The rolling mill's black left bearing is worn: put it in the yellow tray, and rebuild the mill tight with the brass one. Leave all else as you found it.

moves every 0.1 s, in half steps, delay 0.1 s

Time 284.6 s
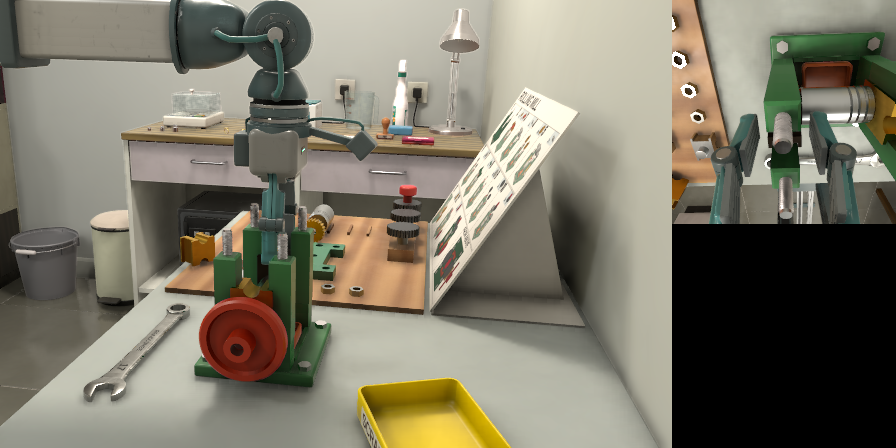C516 R479556420500600500486500401042e454498420

hold
R500502500
R500500500500500500460
R500500500500500500460
R500500500500500500460
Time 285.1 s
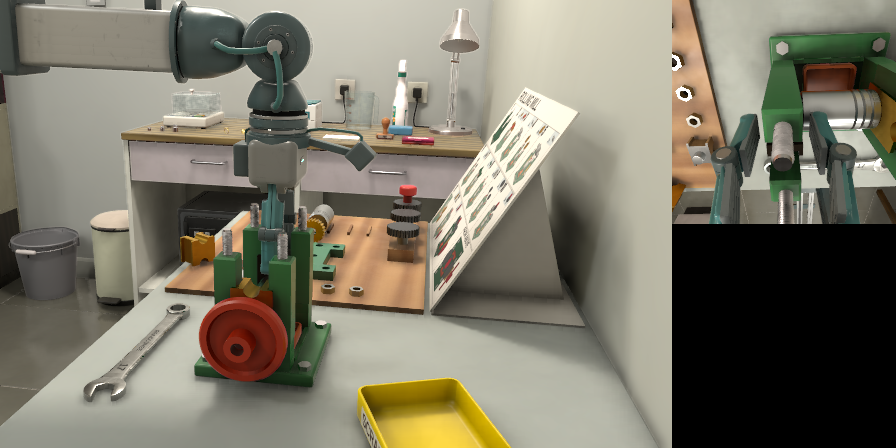C516 R479558420500600500486500401042e454500420

hold
R500500500500500500463
hold
hold
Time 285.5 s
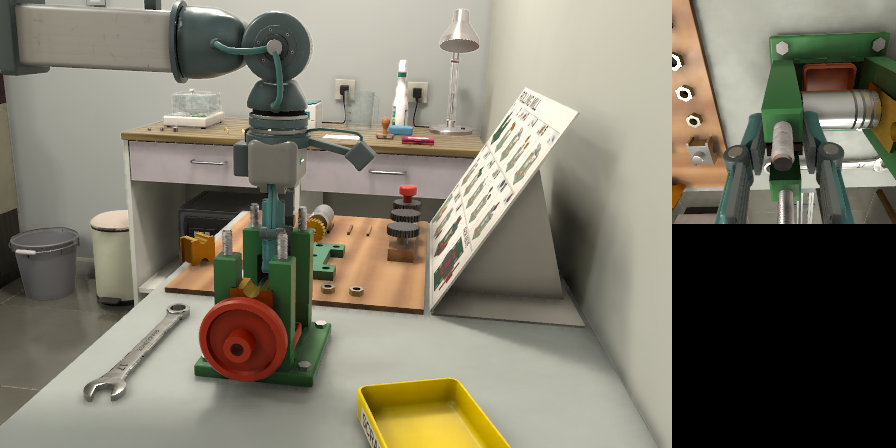C516 R479558420500600500486500401029e454500420

hold
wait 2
R500486500
R500468500
R500446500
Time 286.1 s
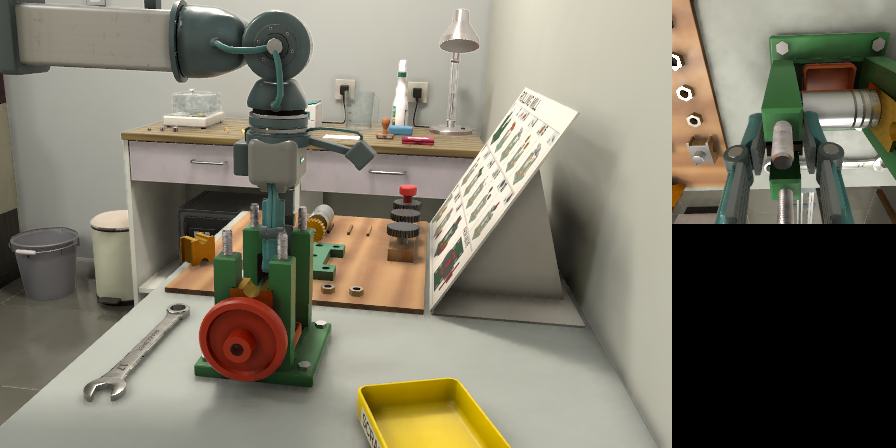C516 R479557420500600500486500401029e454500420

R500432500
R500426500
R500424500
R500424500
